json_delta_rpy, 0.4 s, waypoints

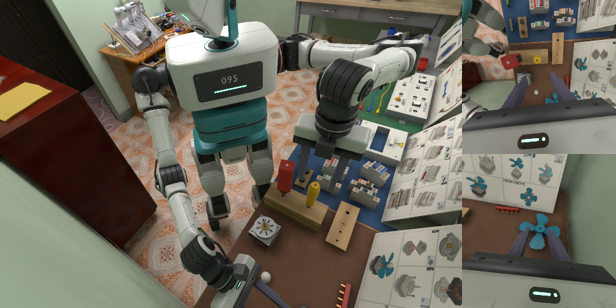R 702 -34 77, 53 55 -64, 72 -70 -1, 48. L 474 133 280, 0 1 -100, 66 75 1, 62. Base. Camera 757 -95 759, -66 7 -75, 22 97 -10

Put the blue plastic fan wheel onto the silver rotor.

{"right": {"position": {"x": 14.3, "y": 7.1, "z": -16.4}, "rotation": {"roll": -0.3, "pitch": 0.0, "yaw": -0.6}, "grip": 0.35}, "left": {"position": {"x": 0.0, "y": 0.2, "z": 0.1}}, "base": {"forward": -0.1, "left": 0.0, "turn_left": 0.0}}
